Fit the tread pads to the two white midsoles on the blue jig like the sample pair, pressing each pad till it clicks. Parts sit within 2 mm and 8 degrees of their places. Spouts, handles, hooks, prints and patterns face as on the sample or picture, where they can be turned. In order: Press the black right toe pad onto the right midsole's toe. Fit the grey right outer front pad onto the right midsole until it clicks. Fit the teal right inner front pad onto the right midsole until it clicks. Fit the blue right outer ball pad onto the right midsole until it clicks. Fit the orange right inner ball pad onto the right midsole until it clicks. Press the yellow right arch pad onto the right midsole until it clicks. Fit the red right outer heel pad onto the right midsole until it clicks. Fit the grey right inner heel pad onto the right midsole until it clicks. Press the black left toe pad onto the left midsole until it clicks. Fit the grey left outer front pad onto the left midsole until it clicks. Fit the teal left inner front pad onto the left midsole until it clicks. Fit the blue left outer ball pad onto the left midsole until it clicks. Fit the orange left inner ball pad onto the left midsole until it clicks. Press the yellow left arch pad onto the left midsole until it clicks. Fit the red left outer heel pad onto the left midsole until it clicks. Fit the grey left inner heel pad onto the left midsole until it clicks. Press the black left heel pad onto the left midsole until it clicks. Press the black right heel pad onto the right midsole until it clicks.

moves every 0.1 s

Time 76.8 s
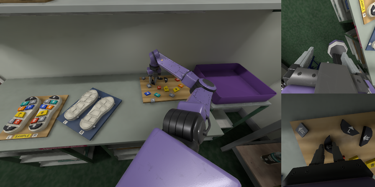C549 R520640407500600500598500518022e573593342 L360575230500600500558500581094e403535159 E446548

hold
hold
R500495500
R499487499500499500500
R497472498500496500500
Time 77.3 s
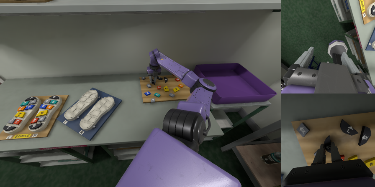C549 R520638407500600500598500518021e573593342 L360575230500600500558500581094e403535159 E446548

R493461495500490500500
R485460491500478500500
R477468486500467500500
R470481482500457500500
